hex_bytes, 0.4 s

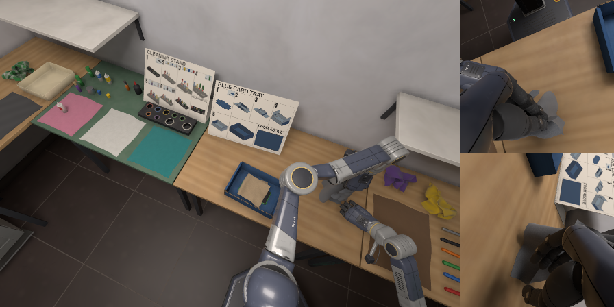R 570 916 246, 34 81 48, -81 0 58, 31, tips 15 24 124, 21 70 125, 4 70 125, -12 70 122, -28 73 110. L 480 762 350, 0 84 54, 13 -54 83, 0, tips 14 -43 125, 20 -51 126, 4 -50 127, -13 -47 122, -28 -49 110. Base. Camera 1004, 4 86 50, 100 -5 0

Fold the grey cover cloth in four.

800800800800800800ADF800800800800800800800800800800800800800800800800800800800800800FFF800800800800800800800800800800800800800800800800800800
